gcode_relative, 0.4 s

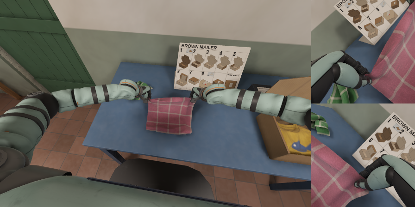R 521 -120 132, 0 17 -99, 98 18 3, 0, tips 13 34 105, 17 43 106, 4 40 106. L 500 116 122, 0 -18 -98, -97 25 -4, 0, tips 13 -33 105, 18 -43 106, 3 -37 105. Base. Head 9 54. Camera 74 11 704, 56 9 -82, 15 -99 0

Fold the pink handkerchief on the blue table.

T1 G91 G1 X30.1 Y-0.6 Z-13.2
T2 G91 G1 X26.7 Y0.6 Z-10.5 A0.0 B0.0 C0.0 S0.5
